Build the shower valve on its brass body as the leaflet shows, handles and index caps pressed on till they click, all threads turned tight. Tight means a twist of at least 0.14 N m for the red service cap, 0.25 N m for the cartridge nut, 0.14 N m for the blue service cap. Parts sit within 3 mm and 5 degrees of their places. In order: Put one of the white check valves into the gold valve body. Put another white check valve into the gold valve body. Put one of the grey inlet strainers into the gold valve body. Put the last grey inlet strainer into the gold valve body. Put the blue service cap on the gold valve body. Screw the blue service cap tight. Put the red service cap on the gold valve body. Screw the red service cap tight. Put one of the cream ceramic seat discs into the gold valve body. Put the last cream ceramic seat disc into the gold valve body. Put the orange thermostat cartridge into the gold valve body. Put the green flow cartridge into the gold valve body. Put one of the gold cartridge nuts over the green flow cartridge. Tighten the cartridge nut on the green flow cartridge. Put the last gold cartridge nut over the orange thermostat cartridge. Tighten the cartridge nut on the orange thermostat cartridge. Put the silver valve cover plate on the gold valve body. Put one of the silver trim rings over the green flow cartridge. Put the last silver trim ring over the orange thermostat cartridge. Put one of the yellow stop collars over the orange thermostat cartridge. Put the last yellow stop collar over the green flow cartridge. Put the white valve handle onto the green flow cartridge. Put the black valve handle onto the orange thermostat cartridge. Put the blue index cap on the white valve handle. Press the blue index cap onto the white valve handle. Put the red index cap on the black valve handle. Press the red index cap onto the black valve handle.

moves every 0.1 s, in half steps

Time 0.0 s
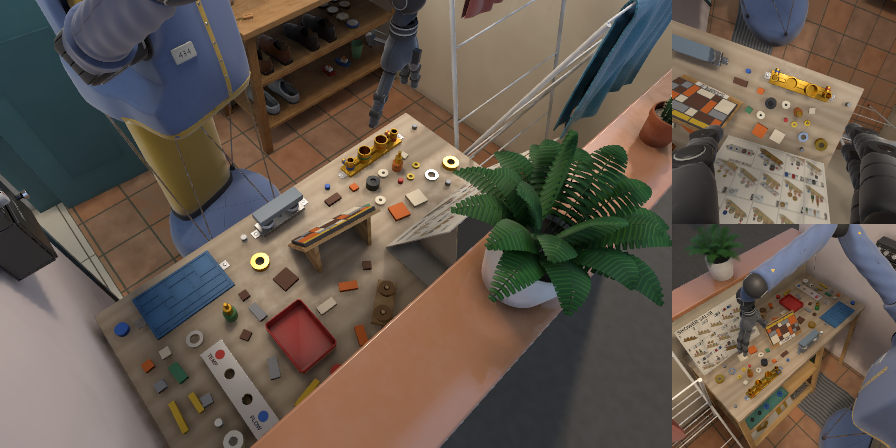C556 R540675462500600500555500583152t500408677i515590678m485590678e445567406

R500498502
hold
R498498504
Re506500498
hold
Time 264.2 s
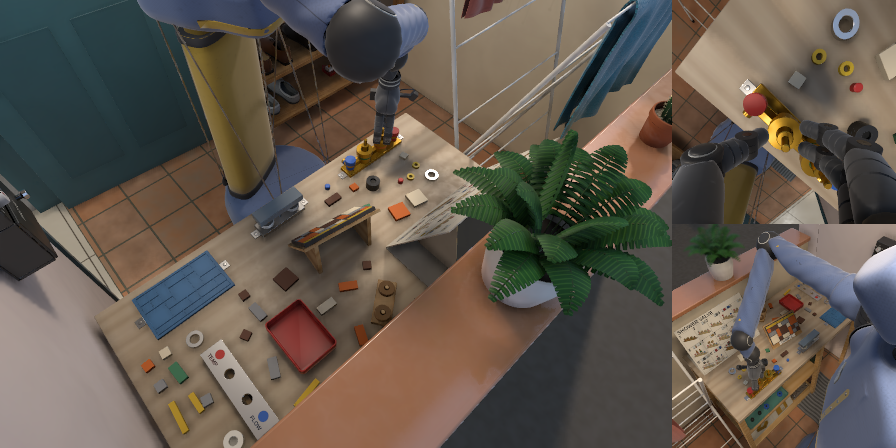C556 R541730489500600497497498400039t500469677i515529678m485530678e513593400

R496496502500402500500
R496498502500402500500
R496498502500402500500
R498500502500416500500e498484498
R500508500500452500500
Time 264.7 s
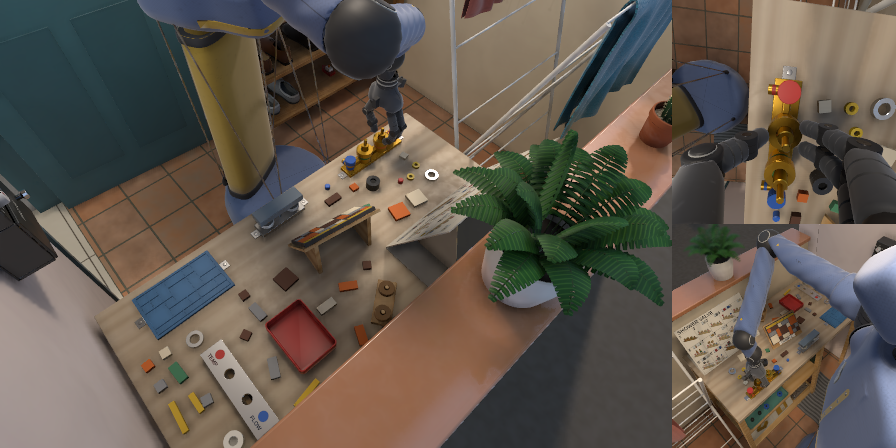C556 R540730489502600498574497433039t500469677i515529678m485530678e513591400

R500512502500496500500
R498510502500546500500
R500502502500580500500e494514494
R500500502500596500500m500499500
R502500504500600500500
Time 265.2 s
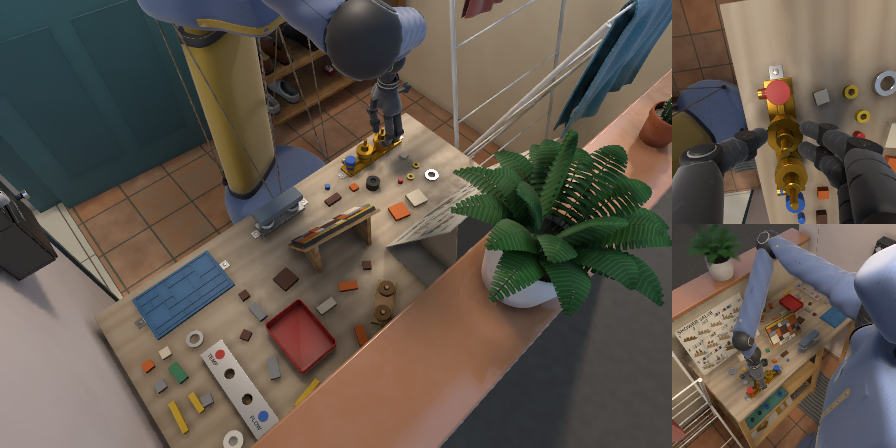C556 R540732489501600498542498409040t500468677i515530678m485531678e513593400

R502500504498602500500t500502500e496518496
R500500502498602500500
R500500502498600500500m500498500e492514493
R500500502500600500500
R500500502500602498500e485514491
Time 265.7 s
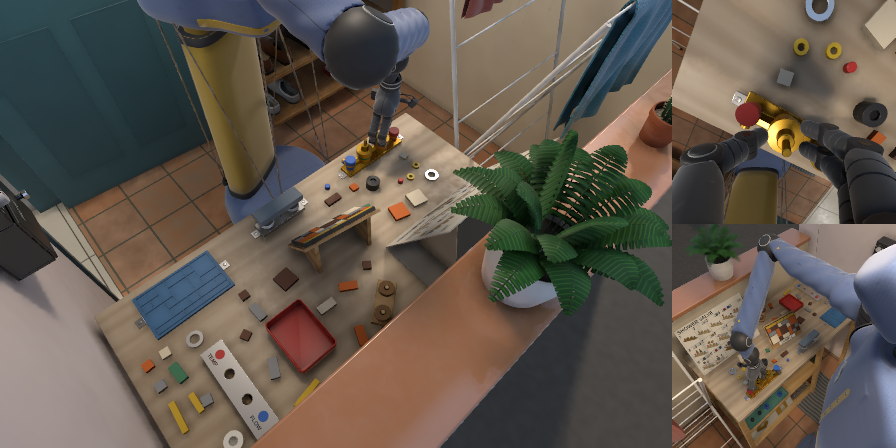C556 R541732489499600498454498411041t500468677i515531678m485531678e512597399

R500500502498602498500t500502500m500497500
R500500502498600500500
R500500502500600500500t500502499m500496499e481516487
R498500500500600500500t500502499i500498499m500495499
R498500502500602500500
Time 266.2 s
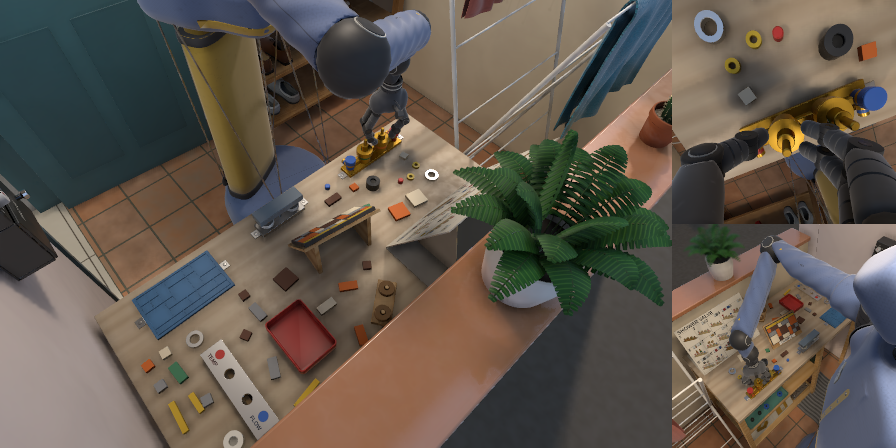C556 R541732489498600500402498482040t500468677i515531678m485531678e509600397

R498500502500602500500i500498499e477520487
R498500502500602500500i500498500
R498500502500602500500m500495500e479512489
R498500502498600500500m500495499
R500500502498600500500i500498500
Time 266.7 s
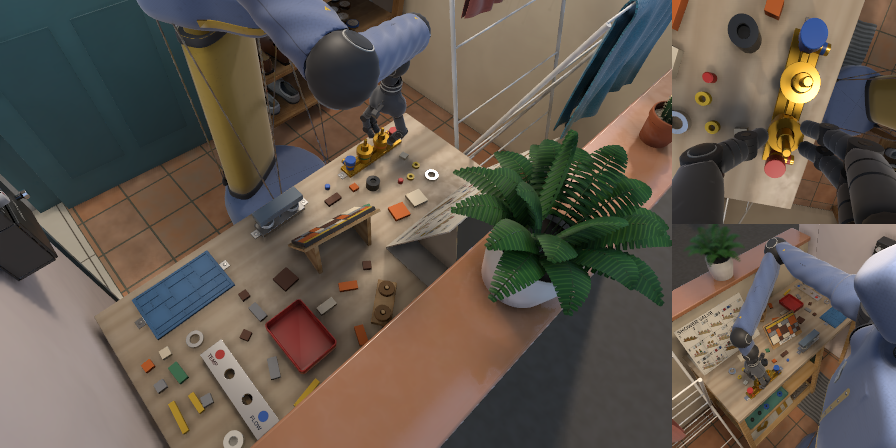C556 R541732488498600502426497567040t500468676i515530678m485530679e505604395

R498500502500600498500
R498500502500602498500t500503500e475516486
R498500502500602500500i500497500
R498500502498602500500t500504500
R498500502498600500500e488516495
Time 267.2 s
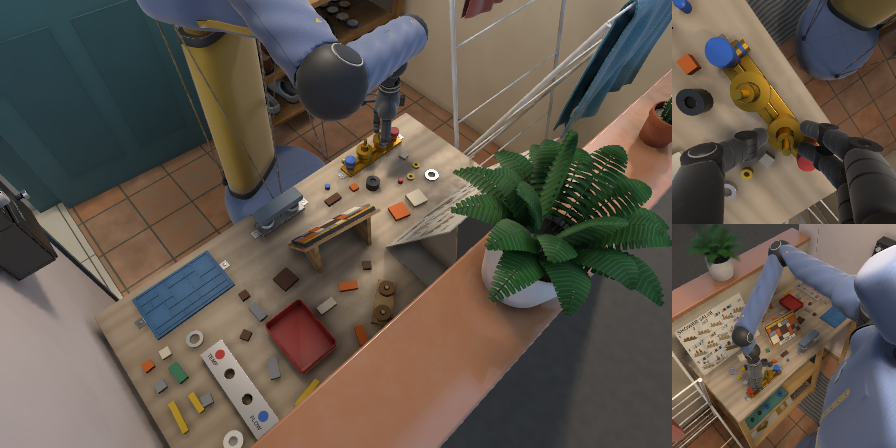C556 R541732488500600503508497600039t500468677i515530678m485529678e501608393

R498500504500596500500t500504499
R498500504500596500500e488512495
R498500502500598500500
R498500504498598500500t500505499
R498502504498598500500m500498500e498512500
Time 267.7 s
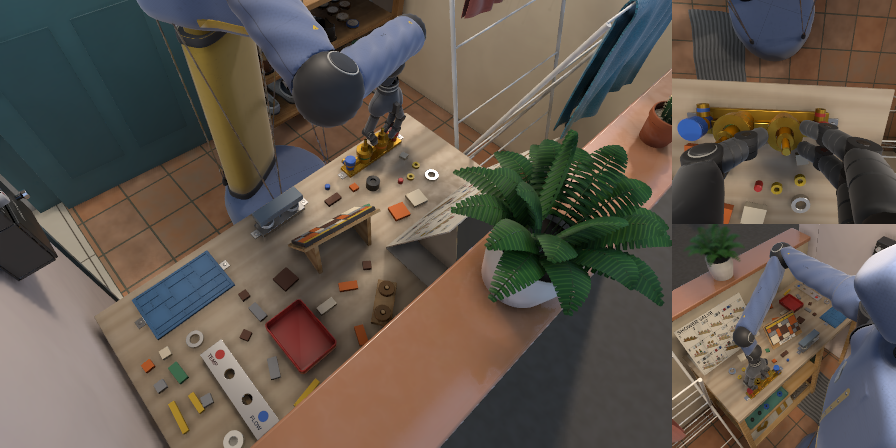C556 R540732489502600502581497558039t500468677i515529678m485529678e500611393

R498502504500596498500
R498500504500598498500
R498500504500598500500t500506498i500498499e498514504
R500502504500576500500
R500500504500538500500
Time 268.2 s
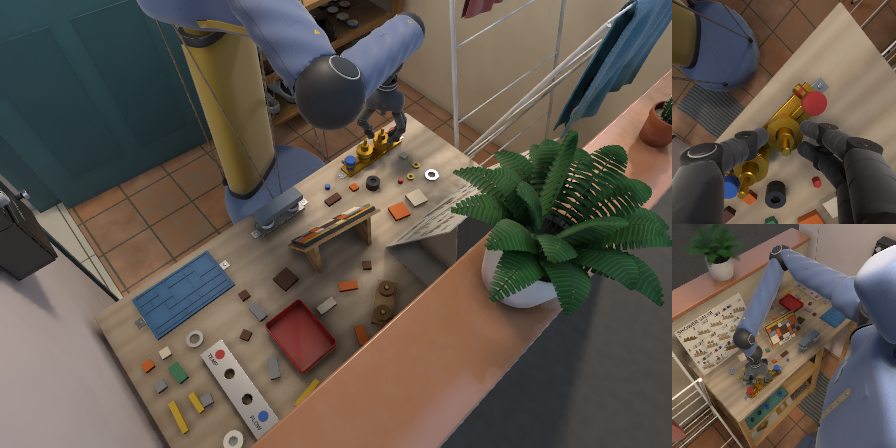C556 R540732489503600500598497481039t500468677i515529678m485529678e501614394

hold
Ri500499500m500498500
Rm500498499
R500496502t500503499i500502500m500501499e498492498
R500490502m500502499e504480502
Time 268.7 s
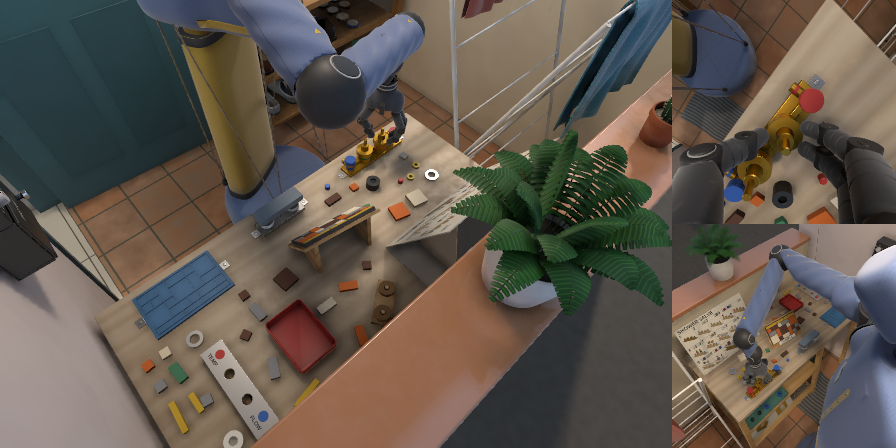C556 R540732489503600500597497476039t500469676i515531678m485530678e501613394

R500488502500482500500t500505500i500499500m500499500e502474498
R500488502500444500500t500503500i500499500m500499500
R498492502500416500500t500504499i500495499m500496499
R498494500500406500500t500497500i500499500m500500501e489488491
R498496500500406500500t500496501m500501501
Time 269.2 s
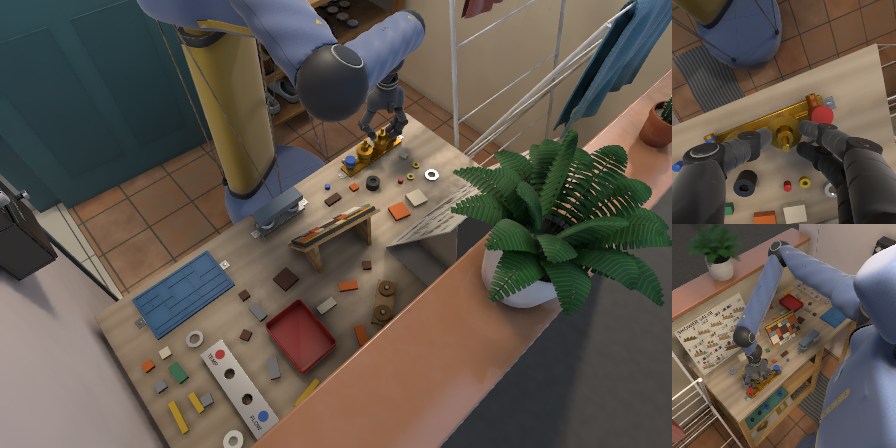C556 R540730489503600501593497536034t500472676i515528678m485529678e502608393

R500498502500406500500i500502501
R500498502500404500500e496492498
R500498502500404500500i500501500
R500496502500404500500e498486496
R500498502500406500500
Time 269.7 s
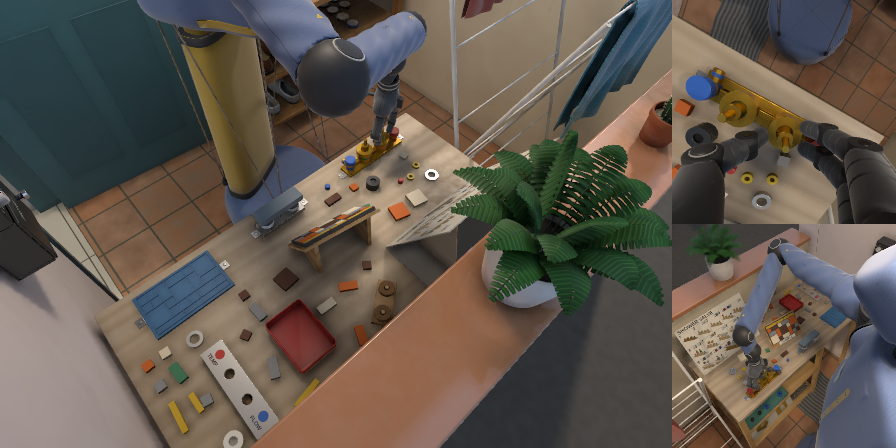C556 R540730488501600502531497595038t500469677i515530678m485530678e502606393

R502496502500406500500
R500498502500402500500e504490504
R500498502500402500500
R502498502500402500500e508484503
R502498504500402500500
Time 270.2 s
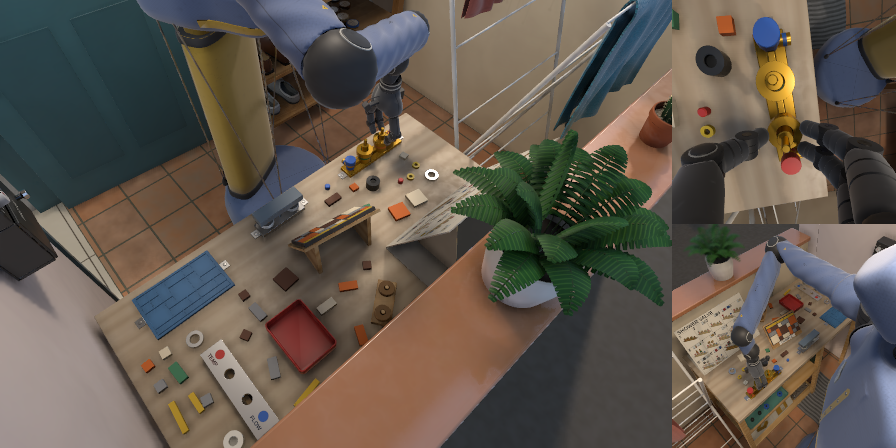C556 R541730488499600502445498584038t500469677i515530678m485530678e504602394

R502496504500402500500
R498498504500402500500e510488507
R498498504500402500500
R500496504500402500500e512482507
R498496504500400500500
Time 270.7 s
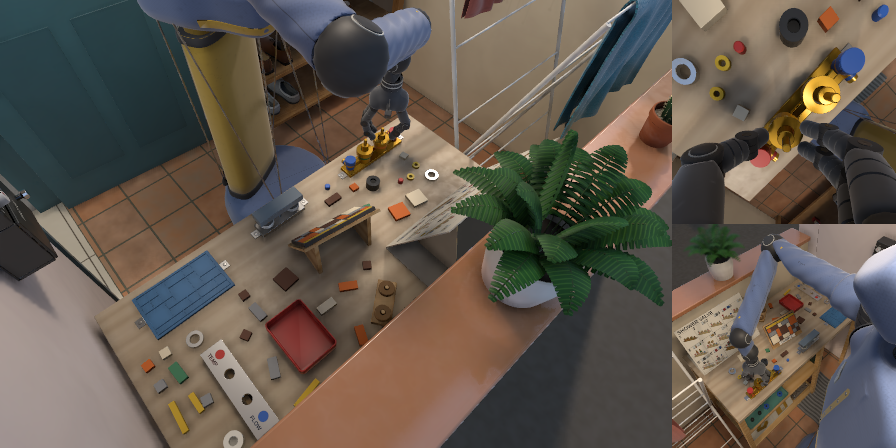C556 R541730489498600500400498508038t500469677i515530678m485530678e509598397

R498496504500400500500
R498498504500400500500e508490505
R498498504500402500500
R498498504500402500500e508484505
R498498504500402500500
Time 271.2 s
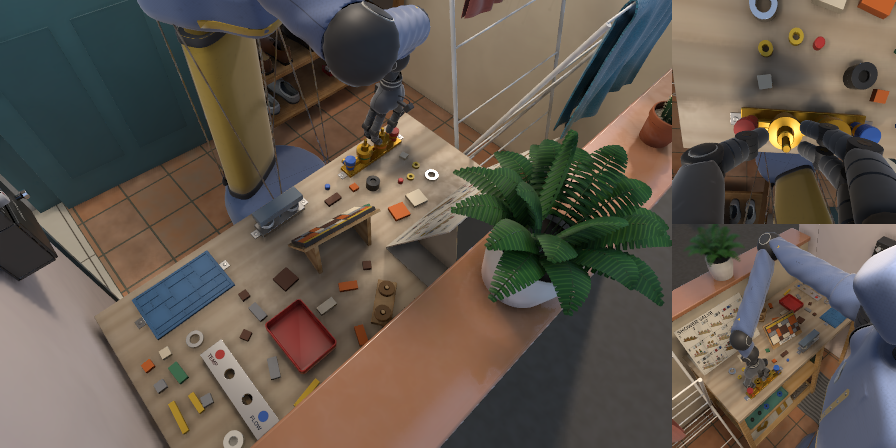C556 R541730489499600498433498426038t500469677i515530678m485530678e512595399

R498498504500402500500
R498496502500402500500e500488500
R498496502500400500500
R496498502500400500500
R496500504500400500500
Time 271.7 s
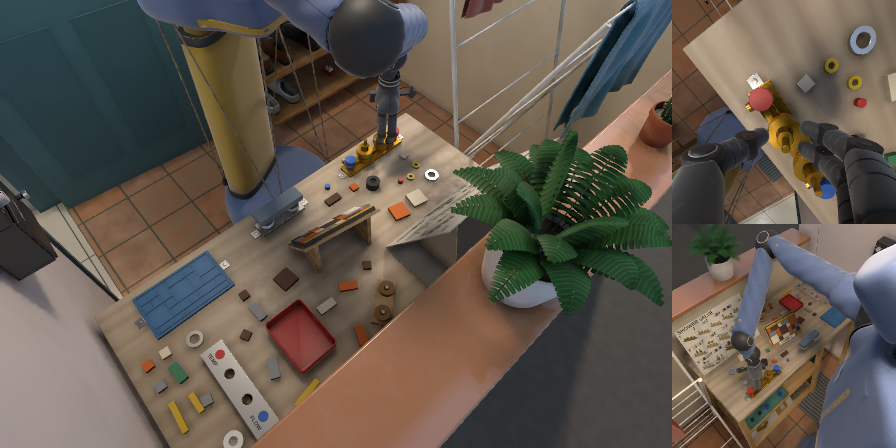C556 R541730489501600497517497402038t500469677i515530678m485530678e514592401

R498496502500402500500e498484498
R498496502500404500500
R498498502500406500500e492484495
R496506500500436500500
R498512500500476500500
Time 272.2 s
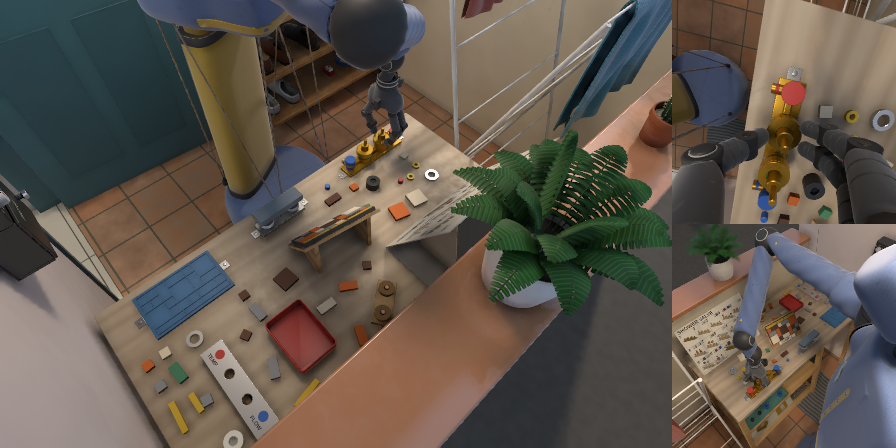C556 R540731489503600498578497438038t500469677i515530678m485530678e515588401

R498512502500528500500
R500504504500568500500
R502500504500592500500e496514496
R502500502500598500500
R500500502500602500500t500502499
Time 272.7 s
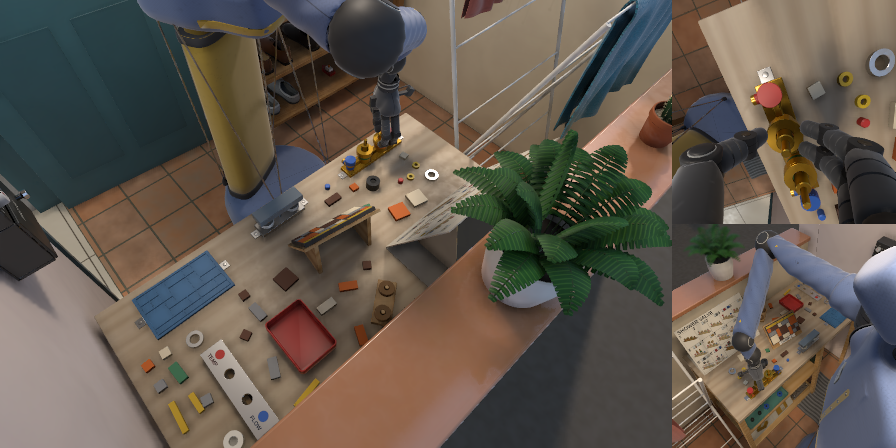C556 R541732489501600498523498403041t500467677i515530678m485531678e515592401

R500500502500602500500m500498499e492512497
R500500502498602500500t500503499
R502498502498600500500t500503500
R500498502500600500500
R500500502500600500500i500499500m500497500e483518489
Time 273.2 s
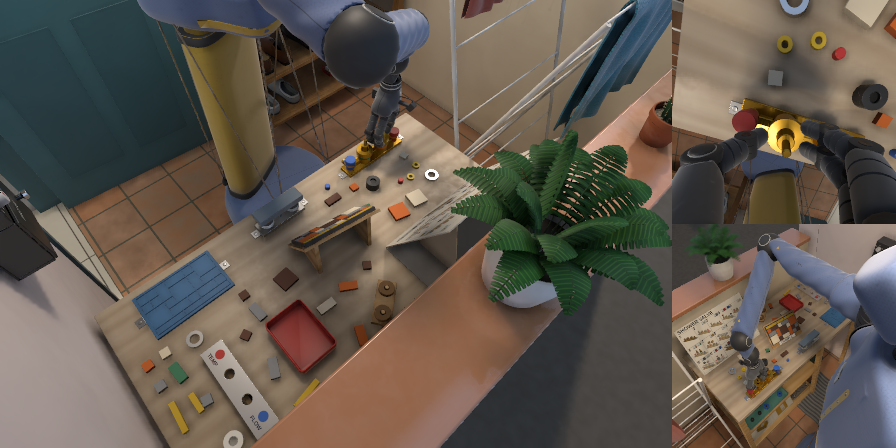C556 R541732489499600499437498423040t500468677i515531678m485531678e513596399

R500500502498602500500
R500500502498600500500i500498500
R500500502498600500500m500496499e481518485
R500500500500598500500t500503499
R498500502500598500500i500497500e479514487
